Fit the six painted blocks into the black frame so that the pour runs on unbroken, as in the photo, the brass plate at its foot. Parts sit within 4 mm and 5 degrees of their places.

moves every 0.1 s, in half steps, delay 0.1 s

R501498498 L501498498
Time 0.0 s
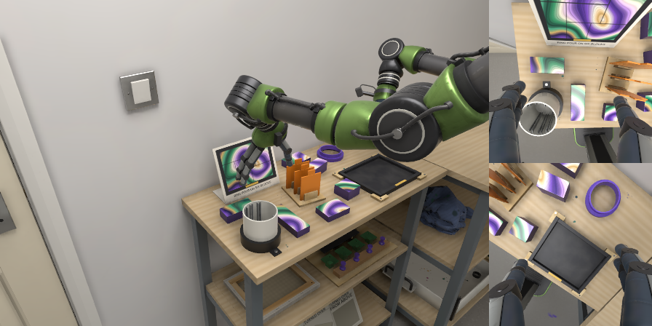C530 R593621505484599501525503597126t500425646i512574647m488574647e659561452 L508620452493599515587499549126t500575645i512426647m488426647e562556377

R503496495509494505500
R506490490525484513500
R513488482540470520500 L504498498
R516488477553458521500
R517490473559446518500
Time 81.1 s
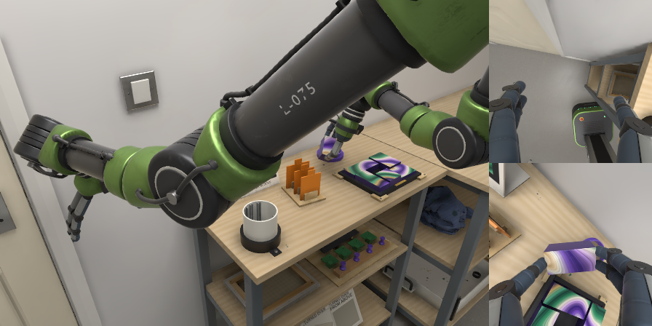C530 R561632505476582552524453585068t500458645i512542647m488542647e607581406 L420620406490599513577499564126t500575645i512426647m488426647e485556342

R551482486547438442500
R551484489538438434500
R551486489531440430500
R552488492526442427500
R553490490523442425500
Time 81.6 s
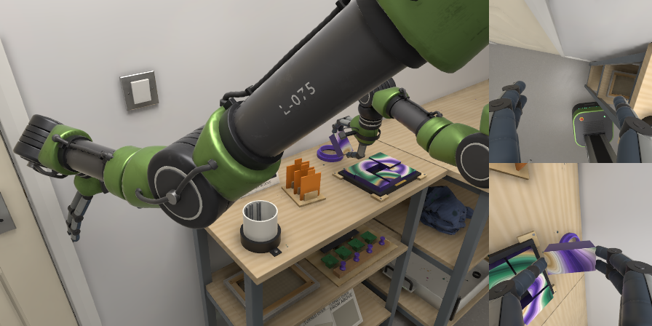C530 R572628503474567570458427554068t500458645i512542647m488542647e611582393 L420620406490599513577499564126t500575645i512426647m488426647e485556342

R553492490519442423500
R553496490514440424500
R550498491502440424500
R549500493488438427500
R545502495475438430500
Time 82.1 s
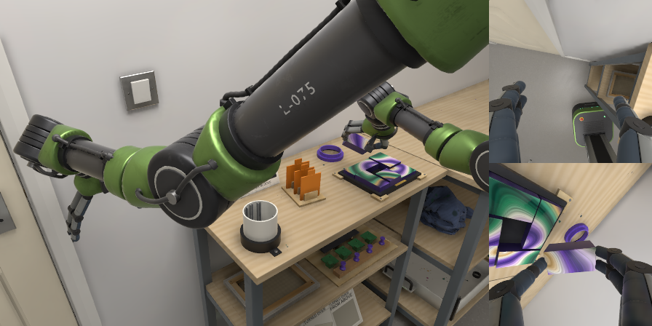C530 R584627501481571568409462515068t500458645i512542647m488542647e614582387 L420620406490599513577499564126t500575645i512426647m488426647e485556342

R544504497462438436500
R540508499452440445500
R539512498444440454500
R536516499442444464500
R533522499441448473500
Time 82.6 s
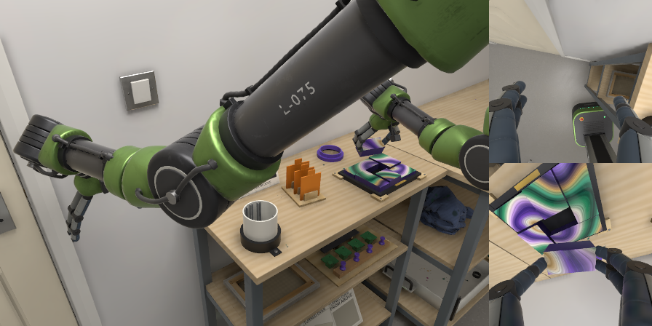C530 R593629500493592537404504472068t500458645i512542647m488542647e611582393 L420620406490599513577499564126t500575645i512426647m488426647e485556342

R526534500448458482500
R519542500458468488500
R510534499475482494500
R506518499489492498500
hold
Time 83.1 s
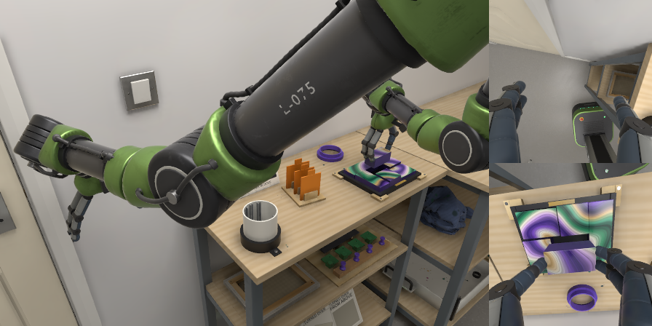C530 R598635499500600502417501445068t500458645i512542647m488542647e608581405 L420620406490599513577499564126t500575645i512426647m488426647e485556342

hold
hold
hold
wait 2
R500500496
R501502494497500501500
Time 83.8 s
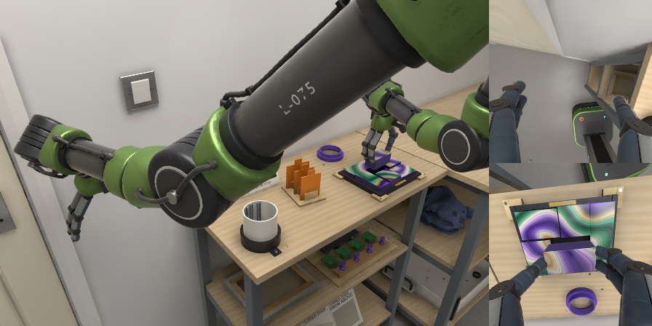C530 R599637499500600500418500443068t500458645i512542647m488542647e608581405 L420620406490599513577499564126t500575645i512426647m488426647e485556342

R501504494
R502506497
R501510498
R501512498
R502512497
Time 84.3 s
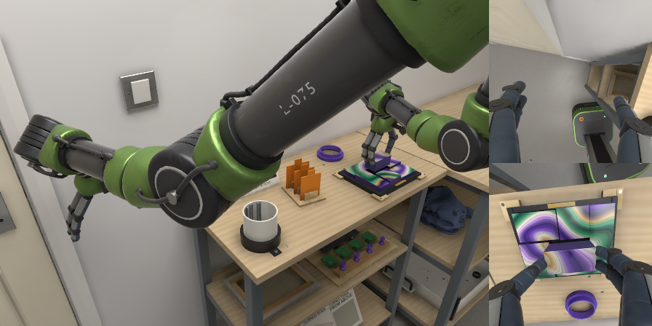C530 R599638498500600499418499443068t500458645i512542647m488542647e608581405 L420620406490599513577499564126t500575645i512426647m488426647e485556342

R503512495
R503512495
R502512497
R502512497
R501512498
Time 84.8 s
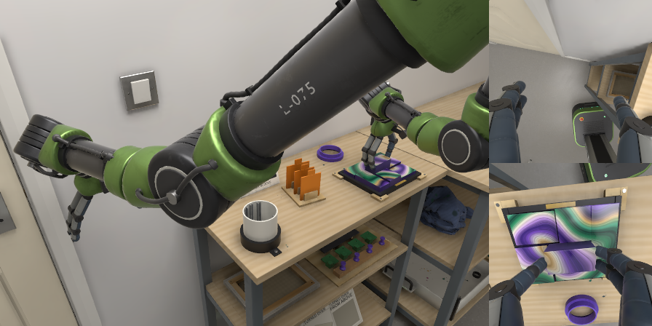C530 R599641498500600499418499443068t500458645i512542647m488542647e608581405 L420620406490599513577499564126t500575645i512426647m488426647e485556342

R501512498
R501512498
R501512498
R501510498
R501508498
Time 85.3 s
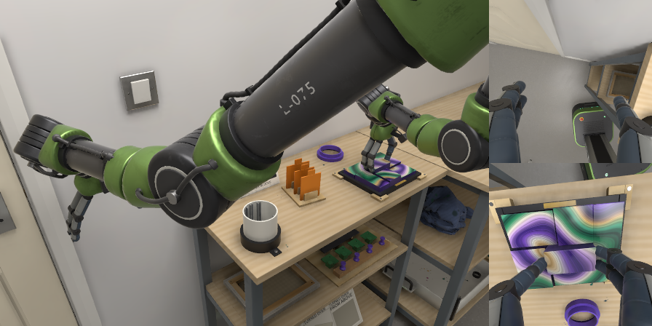C530 R599645498500600499418499443068t500458645i512542647m488542647e608581405 L420620406490599513577499564126t500575645i512426647m488426647e485556342

hold
R501502498
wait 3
Rt500513499i500489499m500489499
Rt500500501i500500501m500500501
Rt500499500i500501500m500501500
Rt500498500i500503500m500503500
Rt500497500i500503500m500503500
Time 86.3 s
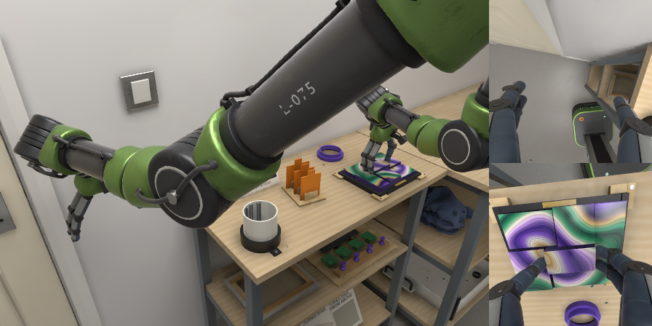C530 R599646498500600499418499443071t500456645i512544647m488544647e608581405 L420620406490599513577499564126t500575645i512426647m488426647e485556342

Rt500494500i500505500m500505500
Rt500495500i500503500m500503500
Rt500497500
R502488497504500500500
R499468494512502503500
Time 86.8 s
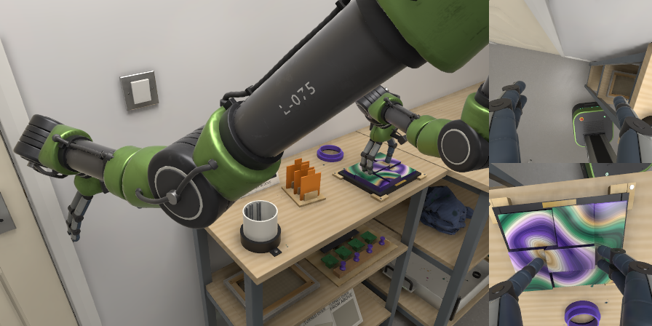C530 R599646498500600499418499443081t500450645i512548647m488548647e608581405 L420620406490599513577499564126t500575645i512426647m488426647e485556342

R495458490527506505500t500492500i500509500m500509500
R490458482545510507500t500491500
R483466473558516512500
R474468465566522519500
R462462455558532528500t500499500
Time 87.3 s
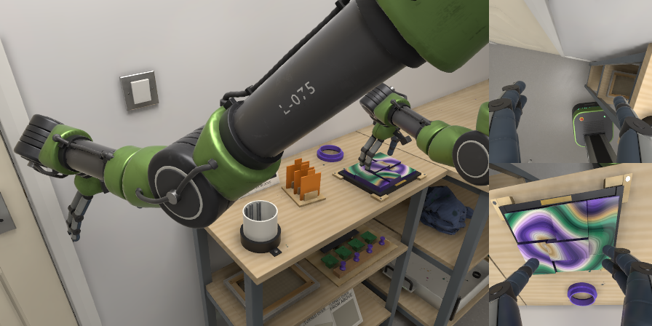C530 R597639496497598522415509449097t500442645i512556647m488556647e611582393 L420620406490599513577499564126t500575645i512426647m488426647e485556342

R444452442538544537500
R430444434520554543500
R424446430510558544500
R431456436514552539500
R447472449525542527500
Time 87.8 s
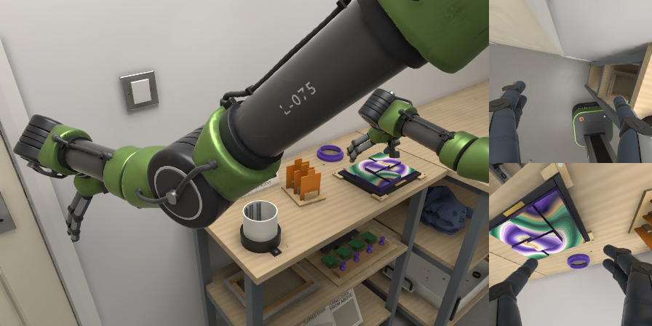C530 R585628485487585552402496482098t500441645i512557647m488557647e620580379 L420620406490599513577499564126t500575645i512426647m488426647e485555342

R465486462534530517500
R478498475537520509500
R489504484528512503500
R495504492
R499502497506502501500
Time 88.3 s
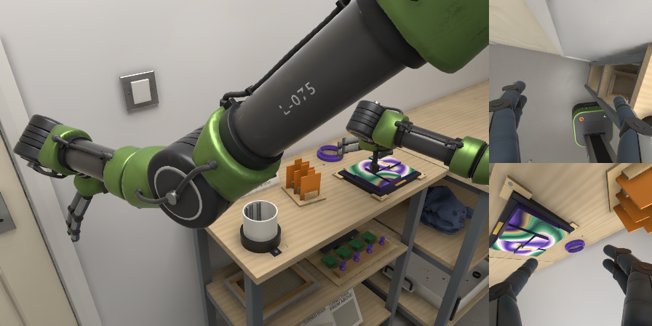C530 R577625477491569572401485502098t500441645i512557647m488557647e627579378 L420620406490599513577499564126t500575645i512426647m488426647e485556342

hold
R501500498
hold
hold
hold
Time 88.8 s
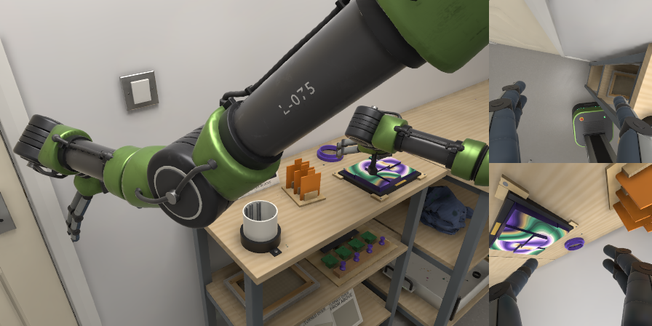C530 R576625477491567574401484503098t500441645i512557647m488557647e628579378 L420620406490599513577499564126t500575645i512426647m488426647e485555342

hold
hold
hold
hold
hold
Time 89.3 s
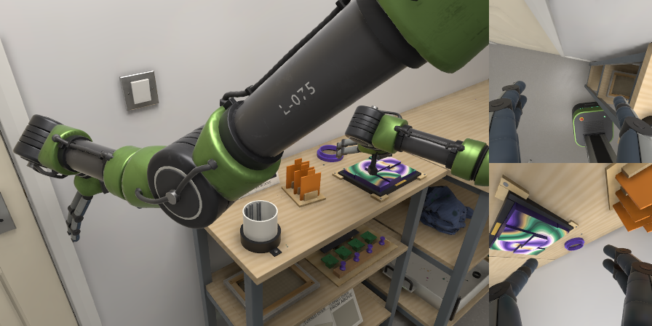C530 R576625477491567574401484503098t500441645i512557647m488557647e628579378 L420620406490599513577499564126t500575645i512426647m488426647e485555342

done
